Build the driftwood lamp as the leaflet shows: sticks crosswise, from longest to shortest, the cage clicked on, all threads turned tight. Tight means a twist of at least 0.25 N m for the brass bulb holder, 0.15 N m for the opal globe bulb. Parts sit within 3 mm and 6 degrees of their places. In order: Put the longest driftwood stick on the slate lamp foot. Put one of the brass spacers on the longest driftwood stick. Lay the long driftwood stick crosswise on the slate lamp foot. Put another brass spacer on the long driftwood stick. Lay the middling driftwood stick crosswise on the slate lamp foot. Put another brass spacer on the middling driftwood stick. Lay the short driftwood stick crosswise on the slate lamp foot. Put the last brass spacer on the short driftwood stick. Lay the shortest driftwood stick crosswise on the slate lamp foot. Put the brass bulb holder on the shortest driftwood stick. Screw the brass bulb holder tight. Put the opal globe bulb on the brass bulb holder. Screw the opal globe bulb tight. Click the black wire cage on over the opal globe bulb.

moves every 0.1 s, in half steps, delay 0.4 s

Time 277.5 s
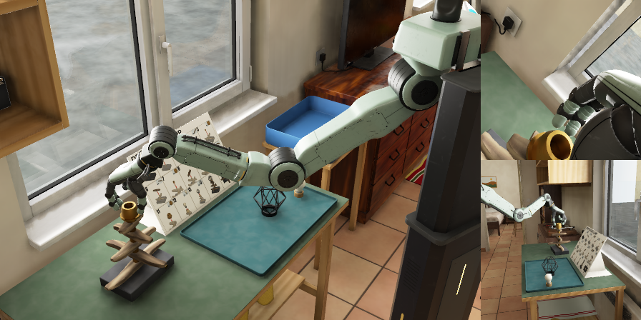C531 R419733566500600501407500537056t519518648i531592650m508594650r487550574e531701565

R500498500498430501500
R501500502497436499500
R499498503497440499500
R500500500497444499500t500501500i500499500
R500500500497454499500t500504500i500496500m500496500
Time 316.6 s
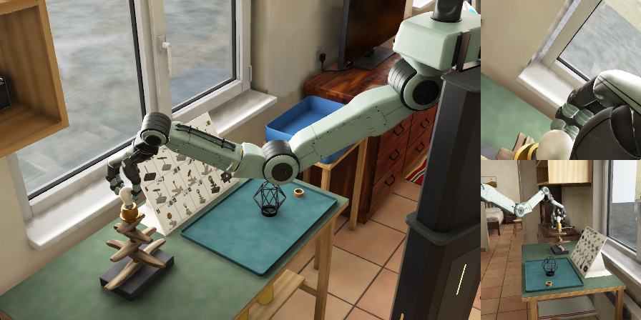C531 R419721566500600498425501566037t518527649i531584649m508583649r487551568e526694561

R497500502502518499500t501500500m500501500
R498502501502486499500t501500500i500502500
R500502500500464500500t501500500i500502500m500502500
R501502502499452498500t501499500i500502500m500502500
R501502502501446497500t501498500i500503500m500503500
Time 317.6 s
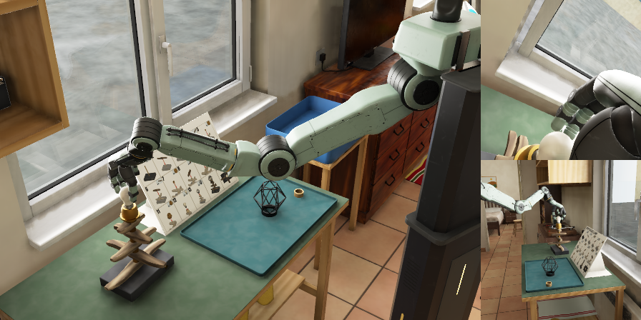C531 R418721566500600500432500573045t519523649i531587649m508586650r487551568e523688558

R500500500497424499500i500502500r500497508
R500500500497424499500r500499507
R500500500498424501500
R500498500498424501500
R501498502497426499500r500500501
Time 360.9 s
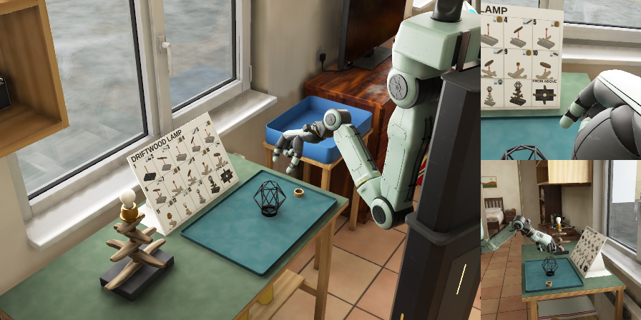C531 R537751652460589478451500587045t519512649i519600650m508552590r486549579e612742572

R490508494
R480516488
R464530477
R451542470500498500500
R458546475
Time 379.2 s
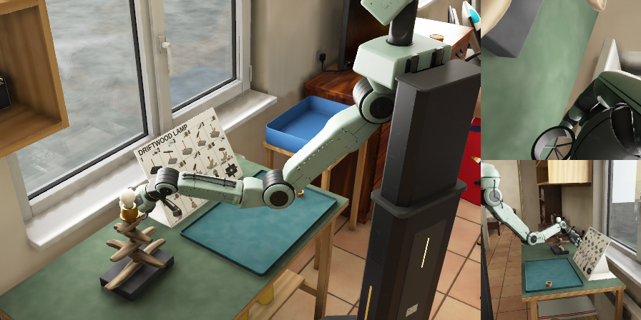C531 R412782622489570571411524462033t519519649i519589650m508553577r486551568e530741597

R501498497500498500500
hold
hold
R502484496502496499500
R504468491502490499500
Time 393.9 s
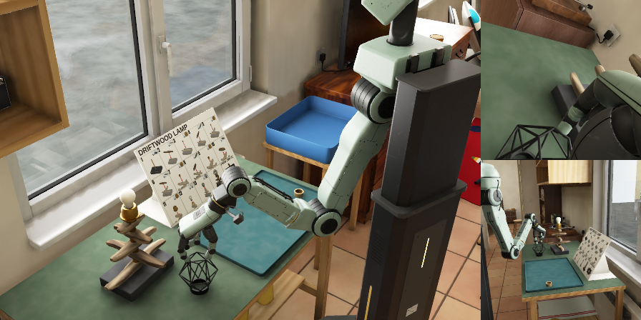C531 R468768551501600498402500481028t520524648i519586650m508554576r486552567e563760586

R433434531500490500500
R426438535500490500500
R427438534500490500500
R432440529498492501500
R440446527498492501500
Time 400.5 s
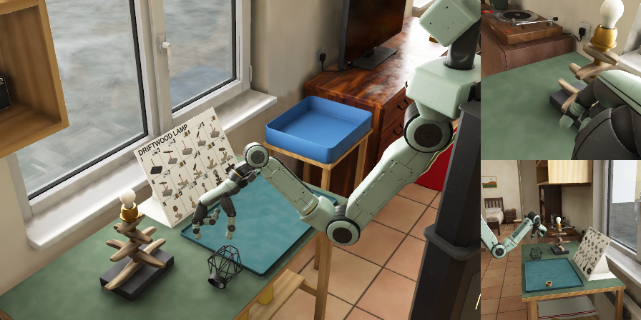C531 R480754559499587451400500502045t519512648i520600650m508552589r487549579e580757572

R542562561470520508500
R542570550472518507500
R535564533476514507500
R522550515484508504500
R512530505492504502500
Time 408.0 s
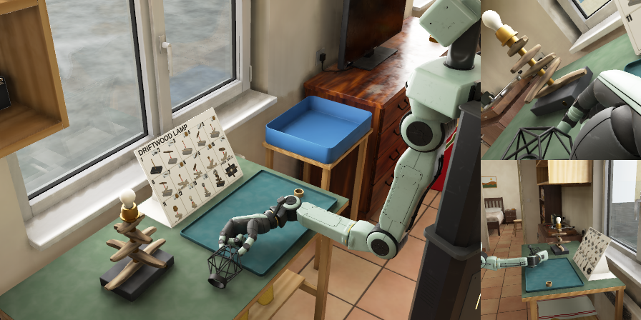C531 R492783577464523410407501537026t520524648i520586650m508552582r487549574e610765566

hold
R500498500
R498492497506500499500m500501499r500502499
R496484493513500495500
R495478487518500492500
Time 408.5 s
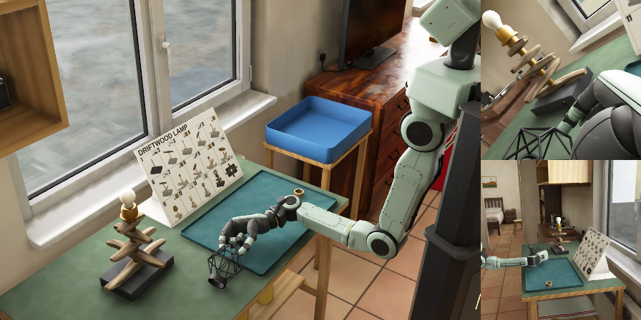C531 R492783577464523410407500537026t519524648i519586650m508553577r487550570e610765566

R494472481525500491500
R492470477528500489500
R488468475530500488500
R487470473530500488500
R486472471531500489500
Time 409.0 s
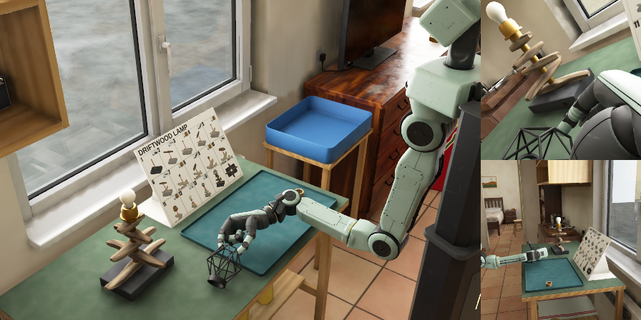C531 R492781575465532412407500537027t519524648i519586650m508554576r487552568e611765566

R487474468531500489500
R486476467530500488500
R486478467532500487500
R486480467532500487500
R485484465530500488500
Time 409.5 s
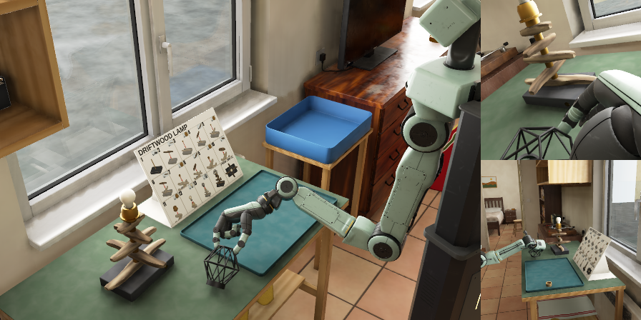C531 R489773568470562427407500538027t520524648i519586650m508554576r487552568e609765564

R484486463530500488500
R484488463530498488500
R483490462530498488500
R483494462530500488500
R484496463530500488500
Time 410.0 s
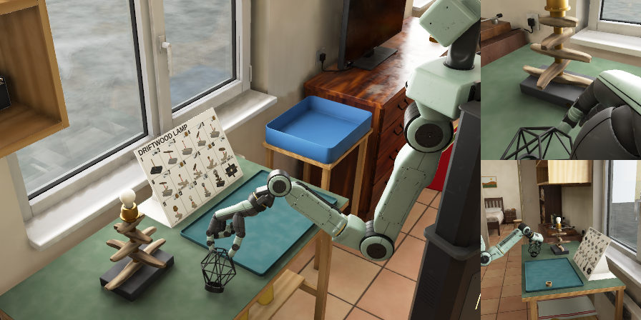C531 R485769560478581446408500538027t520524648i519586650m508554576r487552568e602764563

R486498464530500488500
R486500467526500490500
R489502472521500493500
R492500482515498494500
R497498490507498496500
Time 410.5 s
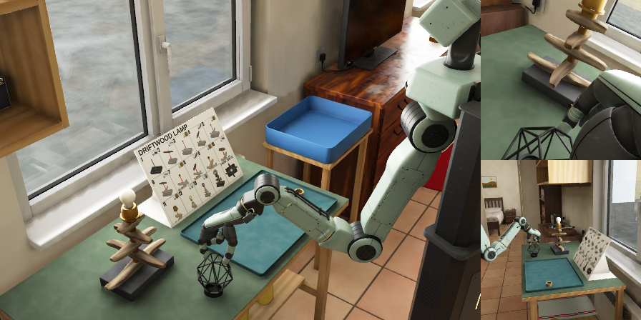C531 R481768551489595472408500538027t520524648i519586650m508554576r487552568e590761559

R499500498502500499500
hold
hold
R498490505
R496478509
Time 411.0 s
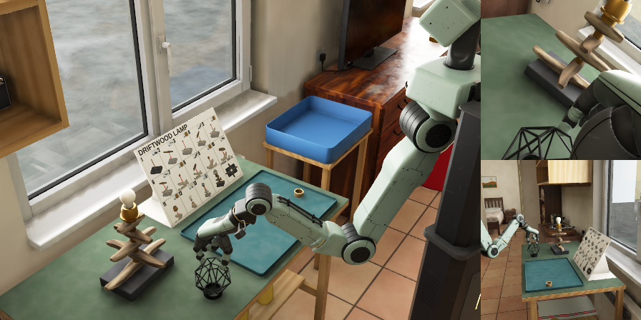C531 R479768545496599489407500538027t520524649i519586650m508554576r487552568e583759554

R490460519500502500500
R484444528500504500500
R479436532500504500500
R475436537
R468434541502504499500
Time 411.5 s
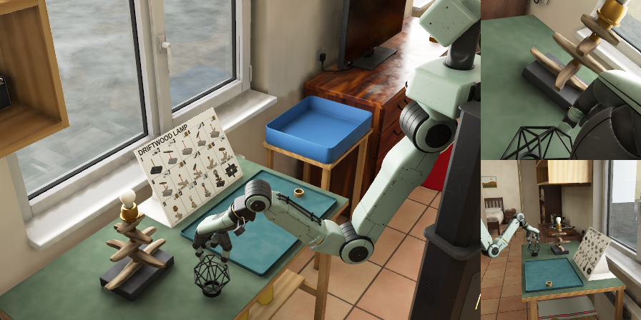C531 R479766546496599489407500538027t520524649i519586650m508554576r487552568e582758554

R463428544502506499500
R459428546500504500500
R454430549500504500500
R454430549500504500500
R454430549501504502500
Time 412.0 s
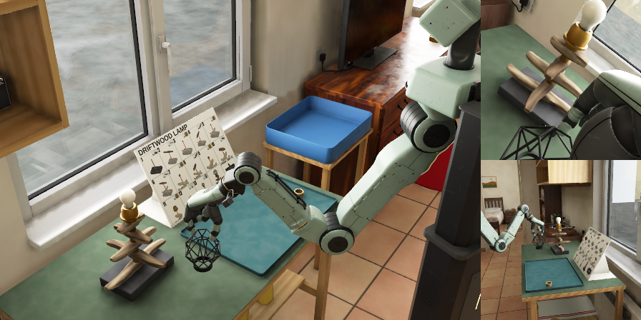C531 R472750556496599490409500541027t520524649i519586650m508554576r487552568e568751556

R453430547501504502500
R452428546501506502500
R453426543
R453426538501504502500
R454422533501506502500
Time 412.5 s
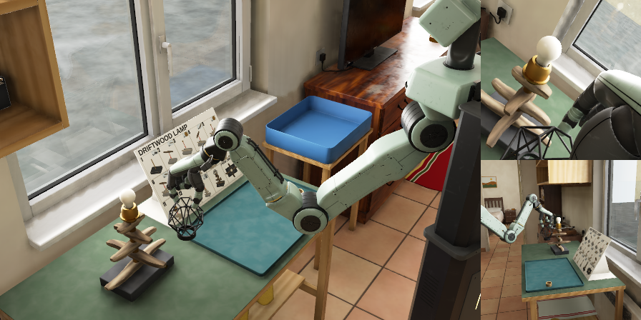C531 R458729570495599490411500545027t520524649i519586650m508554576r487552568e549737562

R454420528
R456418523501504502500
R455416518501506502500
R451416512499506503500
R449420504499504503500
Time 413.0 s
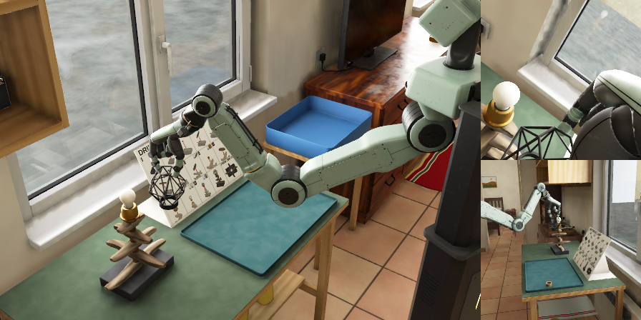C531 R446711580495599490413501549027t520524649i519586650m508554576r487552568e534718568

R448434493501504502500
R449450483501504502500
R460468482
R476482486
R489494493
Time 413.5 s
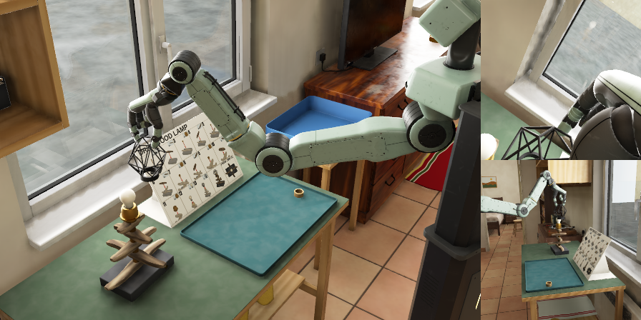C531 R431687584495599490415501553027t520524649i519586650m508554576r487552568e523693571

R499498498501502502500
hold
hold
R495502482
R487506466499500498500
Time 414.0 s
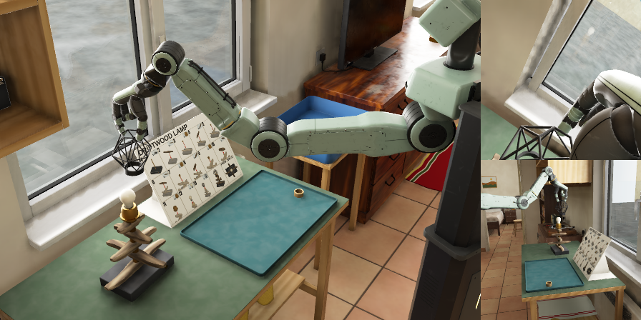C531 R423681581495599490416501554027t520524649i519586650m508554576r487552568e520679568

R484508452498500497500
R483512445
R486514455499500498500
R491516468499500498500
R496514484
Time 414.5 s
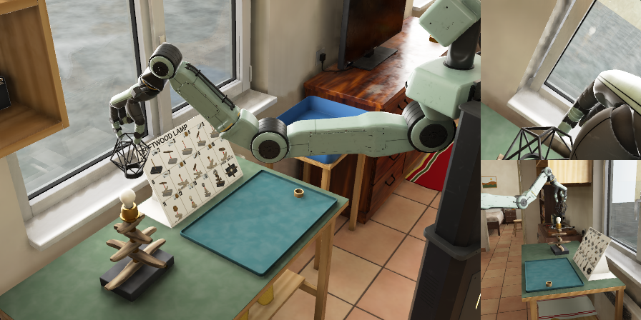C531 R422682577495599490416501554027t520524649i519586650m508554576r487552568e519679565

R499514494
R502514499
R502518499
R500522500
R500524500
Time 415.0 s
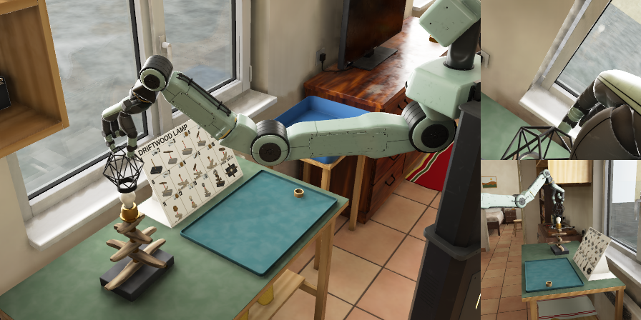C531 R419686567497599490416503554027t520524649i519586650m508554576r487552568e519677559

R501522502
R503520501
R503512501
hold
R500496500
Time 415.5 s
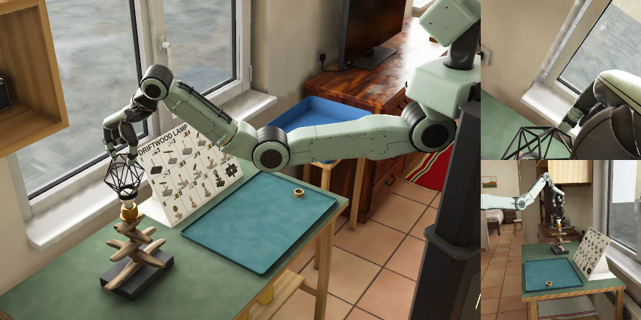C531 R419693566497599489416503554027t520524649i519586650m508554576r487552568e520682559

hold
R500500500
R502508499
R503518501
R501534502
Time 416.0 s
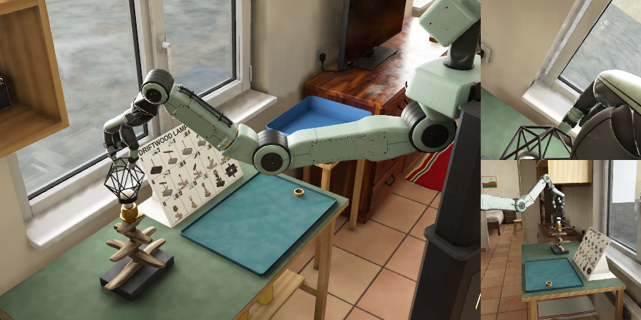C531 R419695566497599489416503554027t520524649i519586650m508554576r487552568e520685559

R500546500
R500544500
R500534500
R503522501
R503516501
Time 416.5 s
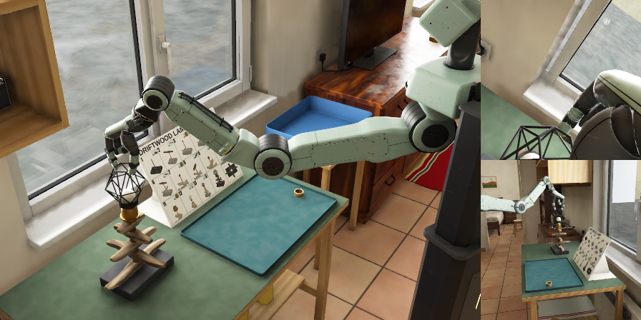C531 R419699566497599489416503554027t520524649i519586650m508554576r487552568e521688559

hold
R500500500
hold
Rt500513498
Rt500510498i502491498
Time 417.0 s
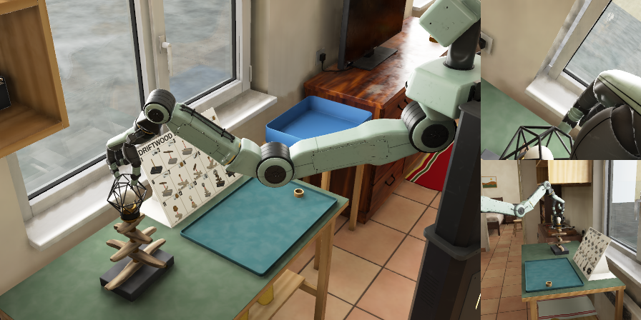C531 R419709566497599489416503554027t520524649i519586650m508554576r487552568e523694559

Rt500503500i501497500
Rt500499500i500501500
hold
R500500500
Rt501500500i500501500
Rt501497500i500503500
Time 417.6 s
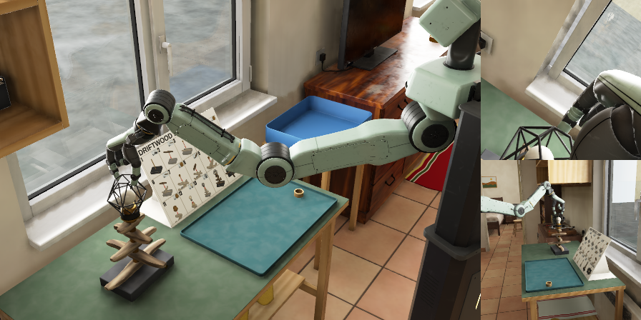C531 R419709566497599489416503554027t519524649i520586650m508554576r487552568e523694559

Rt501496500i500504500
Rt500496500
Rt500498500m500500501r500500501
Rt500501500m500499506r500498505
R501496502m500499507r500499506
R501490502t500503500i500498500m499499512r500497511
R500482500t500503500i500497500r500498508
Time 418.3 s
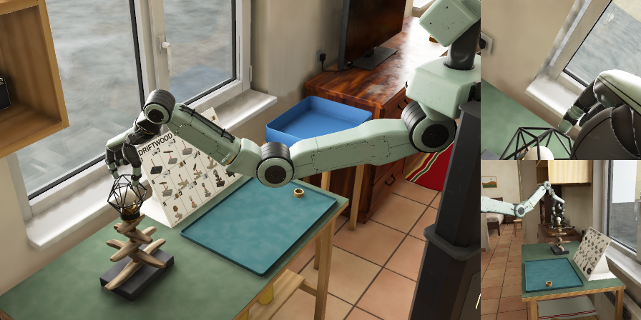C531 R419709566497599489416503554035t520519649i520591650m508554576r487552568e523694559

R502480499502500503500t500506499i501493499m500500504r500498503
R502480499t500502500i500497500m500500502r500500501
R502486499502500503500t500504500i500497500
R500490500i500497500m500500501
Rt499500500i499499500
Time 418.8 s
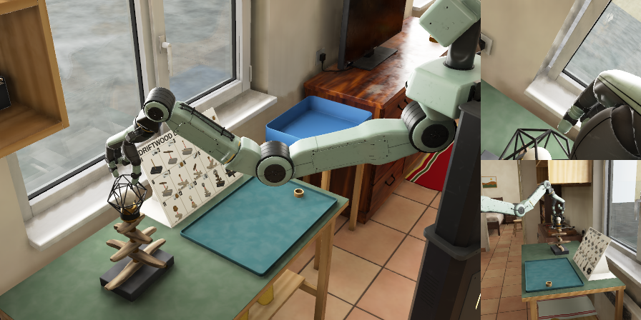C531 R419707567497599489416503554032t520521649i520590650m508553588r487549579e522693559

Rt499502500i499498500
Rt500504500i500497500
hold
Rt500501500i500498500
Rt500504499i501494499m500500499r500500499
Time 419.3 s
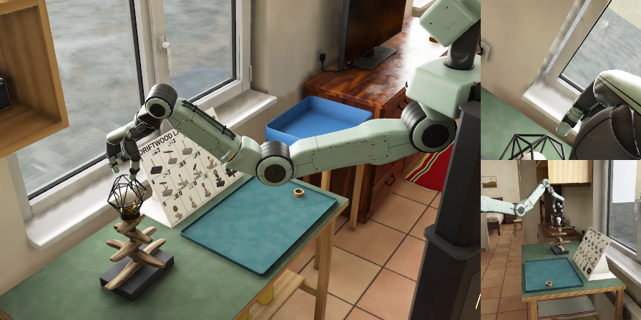C531 R419703566494599491416500554025t520525649i520586650m508552589r487549579e522693559

Rt500501500i500499500m500500501r500499500
Rt500503499i500497499m500500499r500500499
Rt500499501i500501501m500500501r500500501
R501502502t500502500i500498500
Rt500501500i500499500
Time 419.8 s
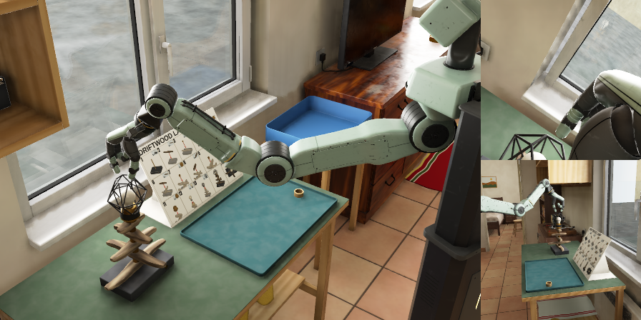C531 R419703566494599491416500554020t520529648i520582650m508552589r487549579e522693559

R500500500t500508498i500492498m500500498r500500498
Rt500502500i500499500m500500501r500499500
Rt500501500i500499500m499500500r500500499
Rt500504499i500496499m500500498r500500498
Rt500499501i500501501m500501500r500500501
Rt500502500i500498500r500500501
R502508499t500497501i500503501m500500502r500500502
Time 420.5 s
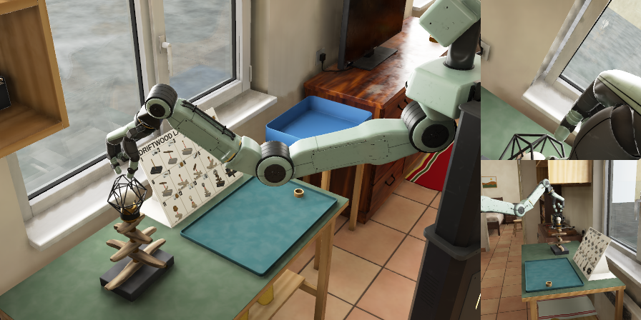C531 R419704567494599491416500554010t520535647i521576649m508552588r487548579e522693559

R501514497i500502500
R501516497
R500514500
R500520500t500499501
R498526501t500498501
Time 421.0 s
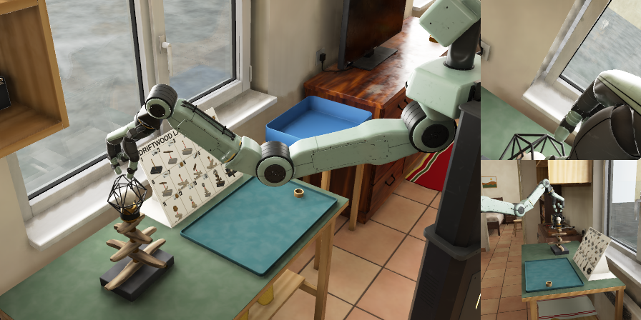C531 R419704566494599491416500554010t520535648i521576650m508553589r487548579e523694559

R498530501
R498534501t500497501
R496536500
R496538500t499495501
Ri499499500
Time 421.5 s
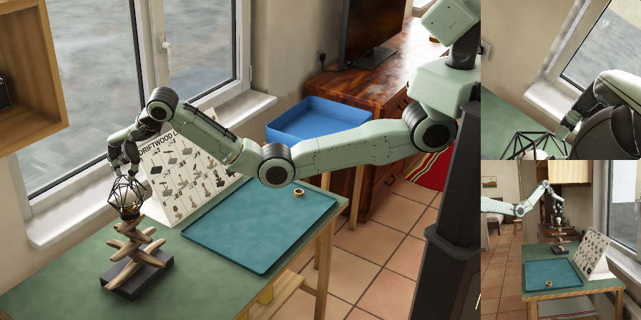C531 R419705566494599491416500554011t520535648i521579650m508552590r487548580e523695559

Rt499494502
Rt500499501i500497500
Rt501504500i501494499m500500497r500500497
R498536501m500500496r500500496
R498526501
R496510500t500503499i500495498m500500497r500500497
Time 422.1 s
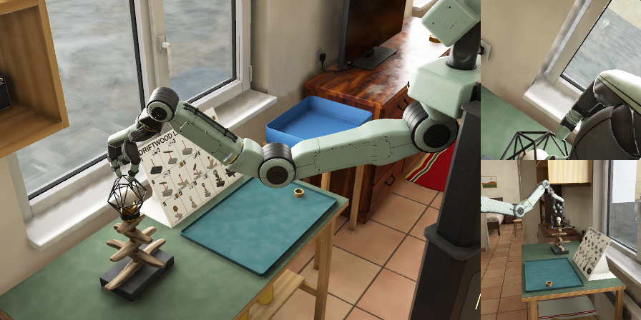C531 R419705566494599490416500554011t519536648i520579650m508552589r487548580e523695559

R498488501t500499500i500498499m500500499r500500499
R504464507t500497501m500500502r500500502
R525448532t499491501i499507501r500500505
R544454562t500489501i499510501m500500503
R551472577t500487500i499512500m500500503
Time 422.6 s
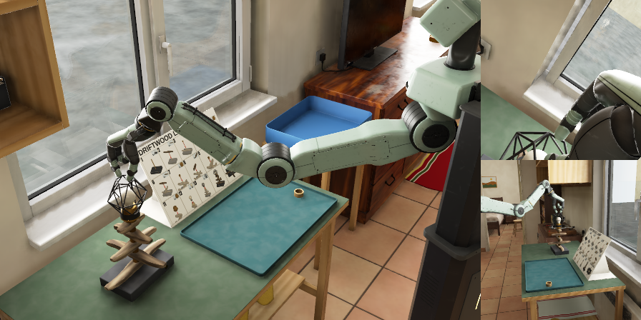C531 R419705566495599491416501554007t520539648i521577649m508553585r487548575e523694559

R546484577t500488500i499512500
R534490556t500490500i500510500
R523494533i500506500
R512496514
hold
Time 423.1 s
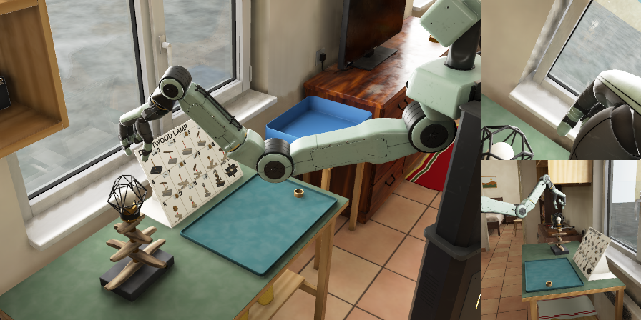C531 R428695580493599491416499555026t520525649i520588650m508552589r487548580e523695565

hold
hold
hold
hold
hold
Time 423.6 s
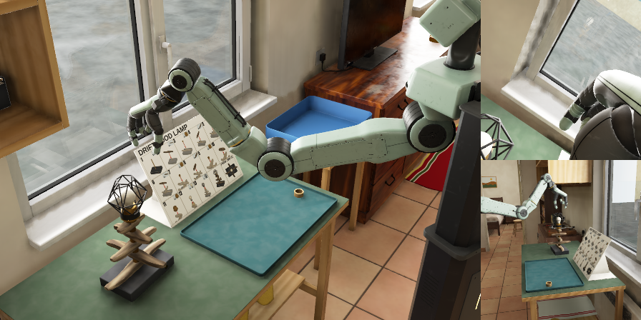C531 R432694586494599491416500554038t520517649i520596650m508552590r487548580e524697571

hold
hold
hold
hold
hold
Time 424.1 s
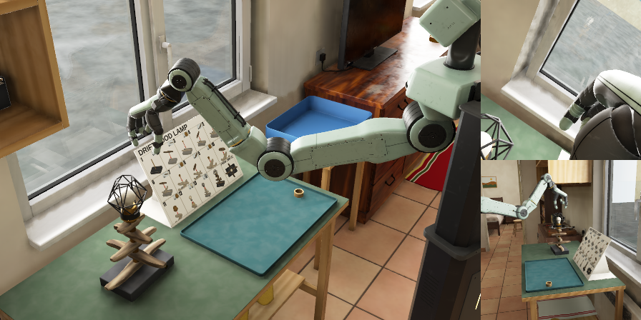C531 R432694586494599491416500554038t520517649i520596650m508552590r487548580e524697571

hold
hold
hold
hold
hold
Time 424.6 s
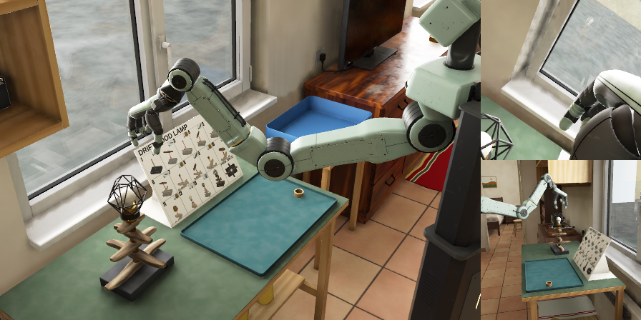C531 R432694586494599491416500554038t520517649i520596650m508552590r487548580e524697571

done
